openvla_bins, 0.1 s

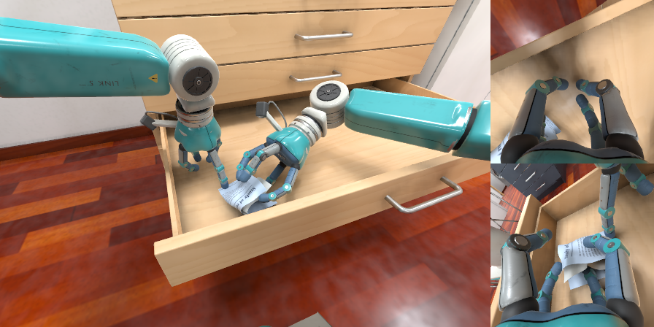R 14 40 391, -69 71 -11, 29 42 86, 55, tips 0 -45 123, 30 0 123, 0 24 123, -30 0 123. L -94 -3 471, -7 61 79, -68 -61 41, 79, tips 0 17 123, 17 0 123, 0 -76 122, -17 0 123. Camera 606, 0 -77 -64

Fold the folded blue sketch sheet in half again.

128 128 128 128 128 128 117 128 128 128 128 128 128 128 128 128 128 128 128 128 128 128 128 128 128 152 128 128 128 128 128 128 128 128 128 128 128 128
